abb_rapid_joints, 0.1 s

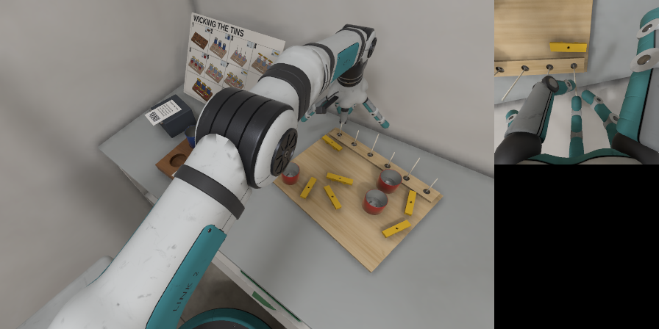R joints -11 70 39 0 59 -17, 843 150 106, 21 4 -98, 86 46 21, 18, tips 0 -17 147, 112 -37 130, 10 14 146, -10 14 147, -111 -36 131. Torso joints 712. Base. Camera 269 -102 672, 36 49 -80, 69 -71 -12
MoveAbsJ [-10.8,69.8,38.6,0.0,59.1,-16.9], vmax, fine, tool0;
g_MoveTo 17.8;
Set_thumb [0.0,-16.7,146.5];
Set_index [111.9,-36.6,129.6];
Set_middle [9.9,13.7,146.3];
Set_ring [-10.2,13.7,146.7];
Set_little [-110.9,-35.8,131.1];
Set_torso [711.6];
Set_base [0.0,0.0,0.0];

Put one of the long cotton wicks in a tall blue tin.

MoveAbsJ [-10.8,70.3,38.3,0.0,58.8,-16.9], vmax, fine, tool0;
g_MoveTo 17.9;
Set_thumb [0.0,-16.8,146.2];
Set_index [112.4,-36.8,129.1];
Set_middle [9.8,13.9,146.1];
Set_ring [-10.4,13.7,146.3];
Set_little [-113.3,-36.5,129.4];
Set_base [-0.2,0.0,0.0];
